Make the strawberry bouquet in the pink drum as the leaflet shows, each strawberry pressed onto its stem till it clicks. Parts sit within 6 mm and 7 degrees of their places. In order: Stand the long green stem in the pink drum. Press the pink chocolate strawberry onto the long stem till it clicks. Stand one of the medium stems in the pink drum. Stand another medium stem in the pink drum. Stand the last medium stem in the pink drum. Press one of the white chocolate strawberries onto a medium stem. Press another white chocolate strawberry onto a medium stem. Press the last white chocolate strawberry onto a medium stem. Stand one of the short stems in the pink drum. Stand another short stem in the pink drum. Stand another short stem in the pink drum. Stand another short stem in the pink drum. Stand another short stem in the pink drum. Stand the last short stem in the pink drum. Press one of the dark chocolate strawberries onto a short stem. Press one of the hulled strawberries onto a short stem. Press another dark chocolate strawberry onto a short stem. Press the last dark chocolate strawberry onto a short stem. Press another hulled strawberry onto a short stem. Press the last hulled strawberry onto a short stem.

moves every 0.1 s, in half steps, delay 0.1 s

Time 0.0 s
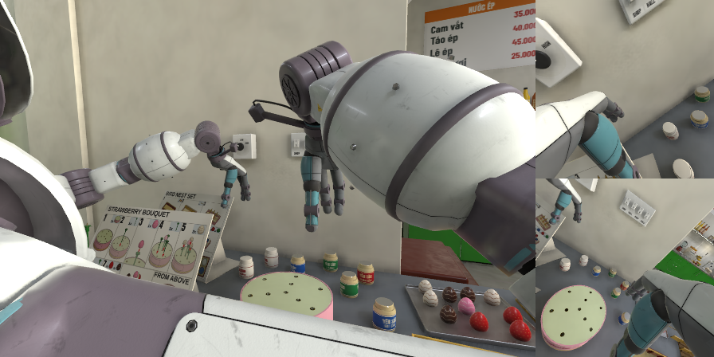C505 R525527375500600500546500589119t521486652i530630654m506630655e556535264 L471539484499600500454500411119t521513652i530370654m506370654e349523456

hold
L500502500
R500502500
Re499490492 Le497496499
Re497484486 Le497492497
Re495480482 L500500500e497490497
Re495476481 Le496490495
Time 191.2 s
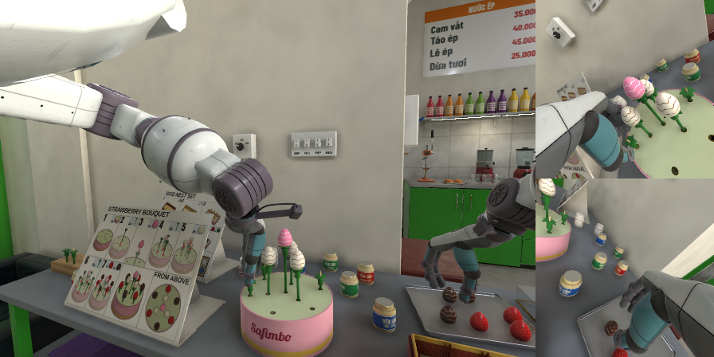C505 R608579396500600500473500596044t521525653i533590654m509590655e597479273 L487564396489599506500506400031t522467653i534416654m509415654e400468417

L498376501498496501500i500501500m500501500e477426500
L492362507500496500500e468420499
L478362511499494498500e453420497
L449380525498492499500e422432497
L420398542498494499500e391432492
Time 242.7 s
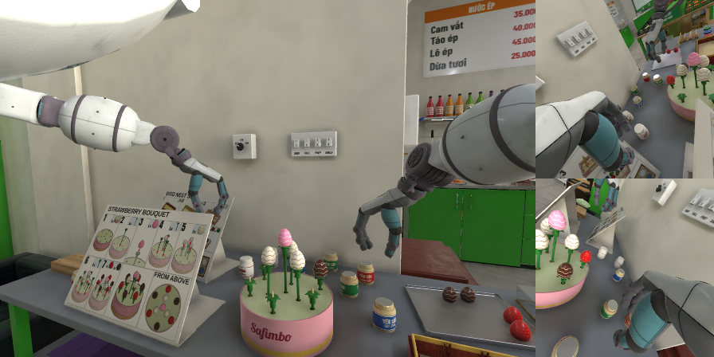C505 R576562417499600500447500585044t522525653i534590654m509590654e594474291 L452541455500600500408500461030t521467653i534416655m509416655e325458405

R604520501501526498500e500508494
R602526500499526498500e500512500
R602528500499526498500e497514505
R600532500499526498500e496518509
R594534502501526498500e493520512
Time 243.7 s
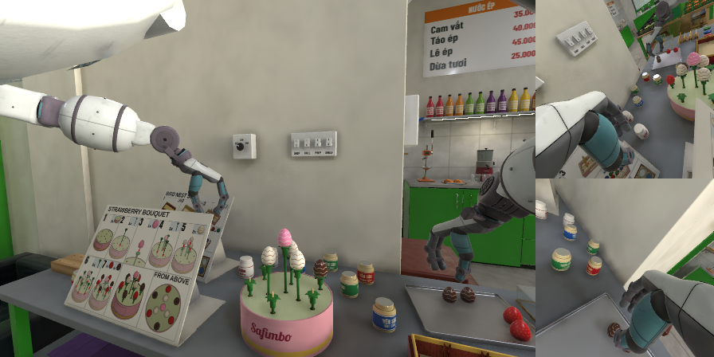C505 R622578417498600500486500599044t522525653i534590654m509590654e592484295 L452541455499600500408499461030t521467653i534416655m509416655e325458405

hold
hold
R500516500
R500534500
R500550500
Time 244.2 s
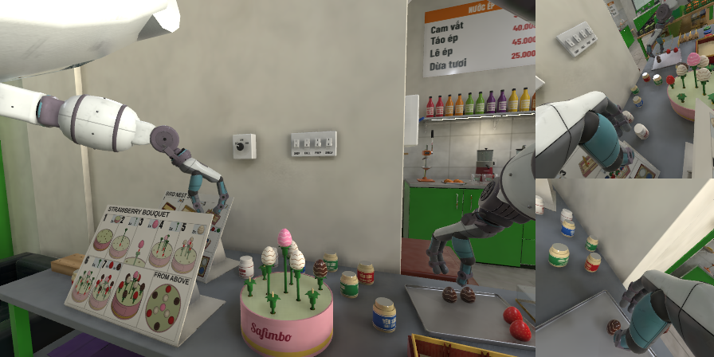C505 R623582417500600501486499599044t522525653i534590654m509590654e591487296 L452541455500600500408500461030t521467653i534416655m509416655e325458405

R500552500
R500546500e488522516
R499536498t500502500i500499500m500499500e492514515
R500520500t500505500i500496500m500496500e494510508
R498514499e497510503
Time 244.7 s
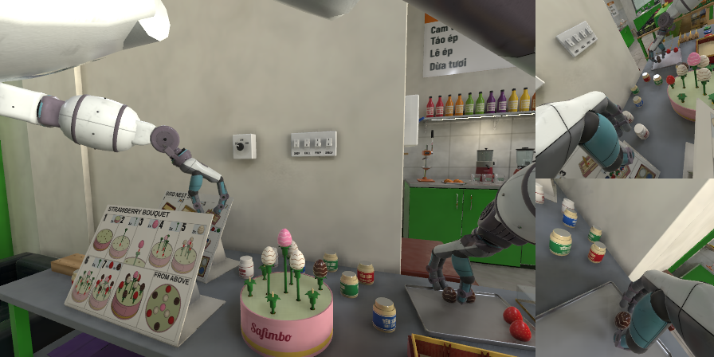C505 R623592417499600501486499599044t522526653i534590654m509590654e589492299 L452541455500600500408500461030t521467653i534416655m509416655e325457405

Rt500504500i500496500m500496500e500502500
Rt500504500i500496500m500496500
Ri500496500m500496500
Rt500504500i500496500m500496500
Rt500504500i500496500m500496500
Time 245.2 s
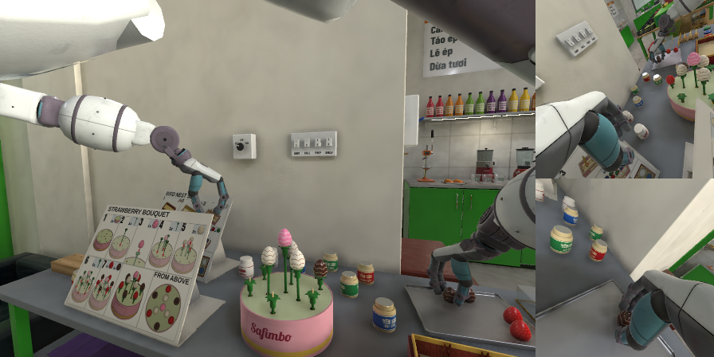C505 R623594417500600501486499599031t522532653i534584654m509584654e588493300 L452541455499600500408499461030t521467653i534416655m509416655e325457405

Rt499501500i500496500m500495500
Rt499499500i500496500m500501500
Ri500496501m500501500
Ri500496501
Ri500495500
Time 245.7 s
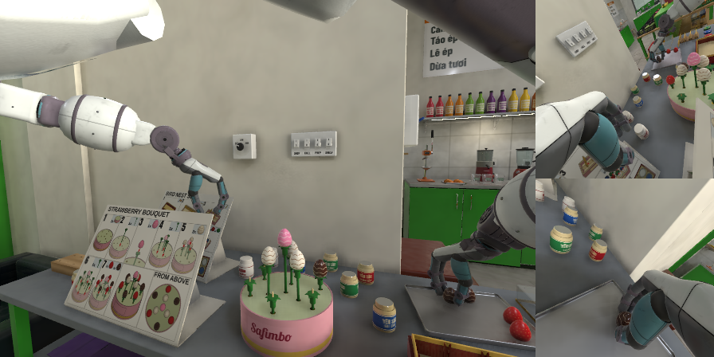C505 R623594417500600501486499599028t521532653i534578655m509583655e588493299 L452541455499600500408500461030t521467653i534416655m509416655e325457405

Rt501506499i499498499m500498499
Rt501510498i499498498m500496499
hold
Rt501509498i499496499m500496499
Rt501510498i499494499m499495499
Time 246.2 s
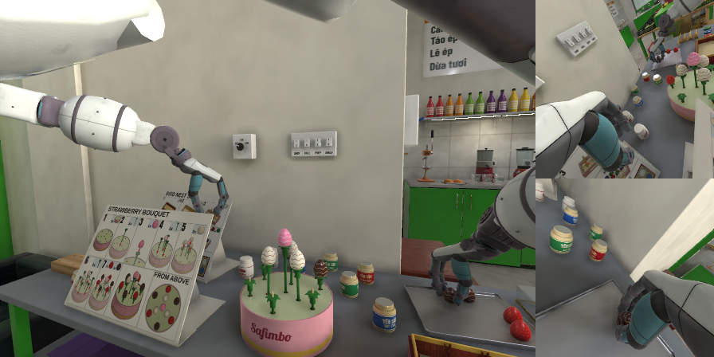C505 R623594417500600501486499599025t521534653i534578654m509582654e588493299 L452541455499600500408499461030t521467653i534416655m509416655e325457405

Rt501511497i499493498m499494498
hold
R500498500
R500488500
R500472500
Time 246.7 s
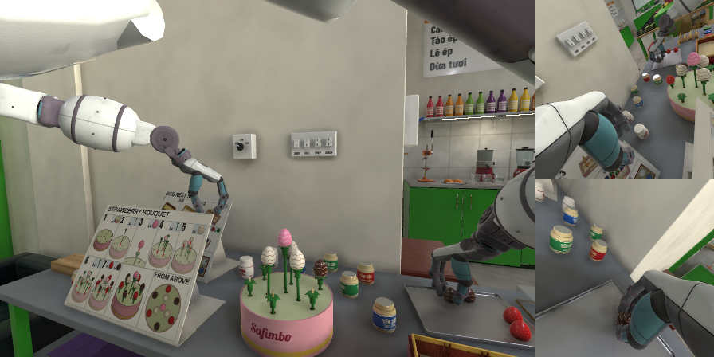C505 R623594417500600501486499599023t522535653i534576654m509580654e588493299 L452541455499600500408499461030t521467653i534416655m509416655e325457405

R496446501
R486426502500502500500
R467412501500508500500t500512497
R446410499498512501500t500514497i499493498m500494498e524416466
R427416498498514501500t501515497i499492498m500493498e518412470
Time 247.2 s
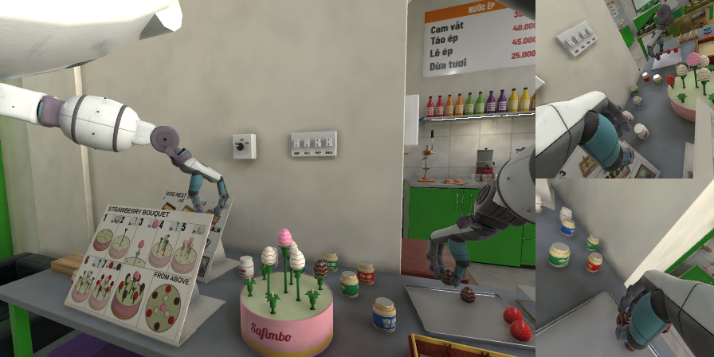C505 R620580417500600501489499599023t521535653i534576654m509580654e592483294 L452541455499600500408499461030t521467653i534416655m509416655e325457405

R413428500501514502500t501516497e513420473
R401442502501514502500
R395456497499514502500
R391462498499514502500
R389466499499514502500
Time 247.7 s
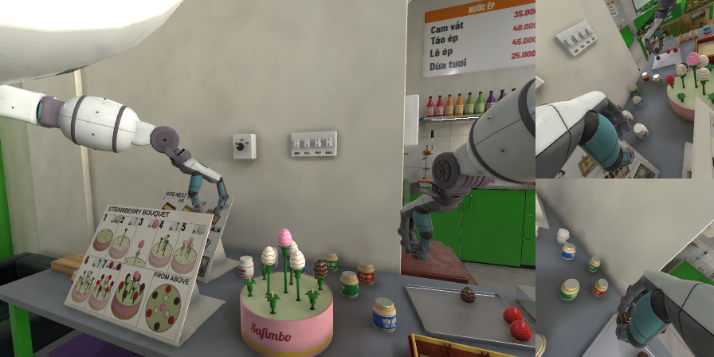C505 R597563417500600501503499600022t521536653i534576655m509581654e596463288 L452541455499600500408499461030t521467653i534416655m509416655e325458405

R387472499499514502500e496474509
R387474499500516500500e496480514
R387474499500516500500e493488521
R389474499499514502500e493494525
R389472499499514502500e490494532
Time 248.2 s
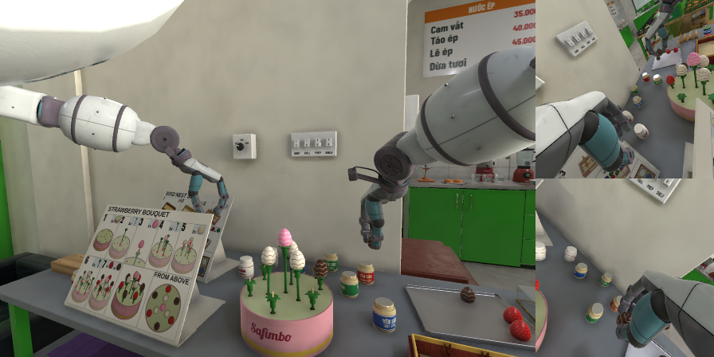C505 R568555416500600501517499599022t521536653i534576655m509581654e595457290 L452541455499600500408499461030t521467653i534416655m509416655e325458405

R389474499499514502500e487494541
R389474499498516501500e483492549
R387474499500514500500e479490556
R387476497500514500500e475490564
R387480497498514501500e472492568
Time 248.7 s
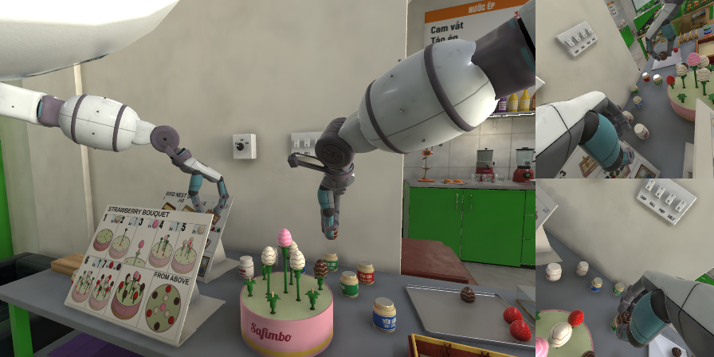C505 R539548416500600501530499595022t521536653i534576655m509581654e591455300 L452541455499600500408500461030t521467653i534416655m509416655e325457405

R387482497498514501500e464492577
R385490498498514501500e457494583
R387512497498516501500e451508589
R396532499498514501500e447520590
R419554501500512500500e453532576
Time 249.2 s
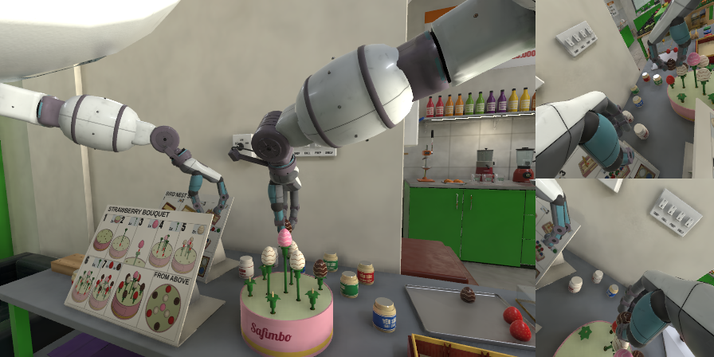C505 R509545415500600500543500590022t521536653i534576655m509581654e581455321 L452541455499600500408499461030t521467653i534416655m509416655e325457405

R446568499500510500500e464544554
R473560501e478538531
R490546501e490526515
R498528499t502513496
R500506500t502510497i499494498m500494498
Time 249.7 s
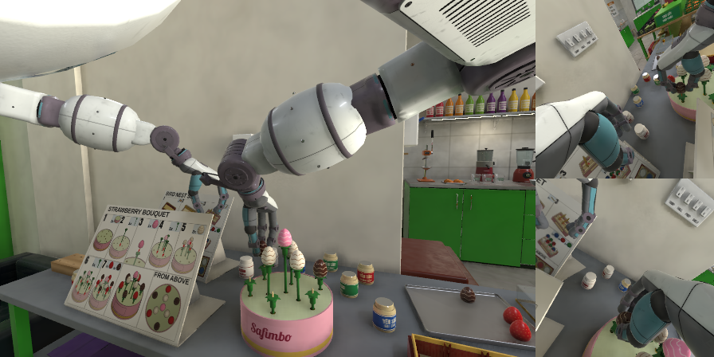C505 R496559416500600500550500587022t521536653i534576655m509581654e572464334 L452541455499600500408499461030t521467653i534416655m509416655e325458405

R500498500
hold
Rm500495498
hold
R502500501
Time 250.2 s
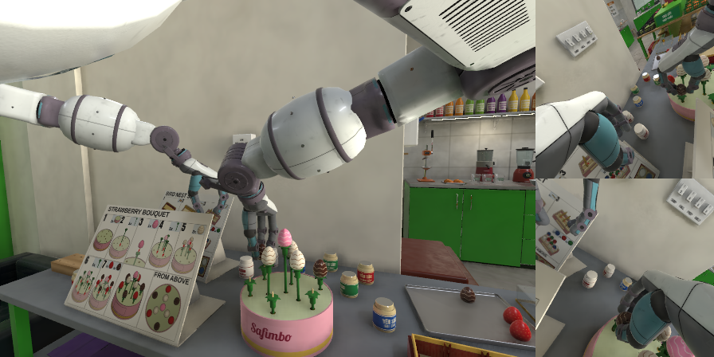C505 R496560416500600500549500587022t521535653i534576654m509580654e572464334 L452541455499600500408500461030t521467653i534416655m509416655e325458405

R504504501
R507506502
R507506502
R507506502
R504508501
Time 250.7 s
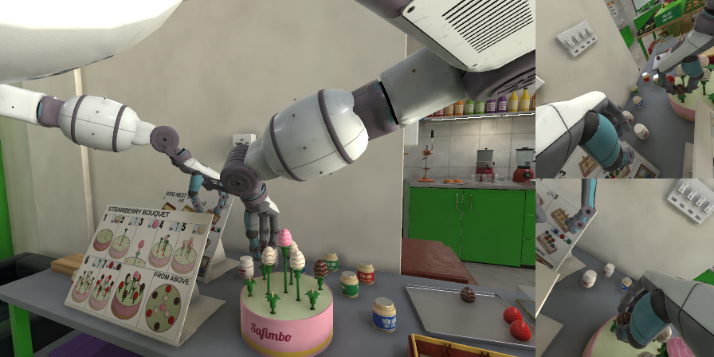C505 R498561416500600500549500587022t521535653i534576654m509580654e573465333 L452541455500600500408500461030t521467653i534416655m509416655e325458405

R502510499
R500510500
R498510501
R498510501
R500510500
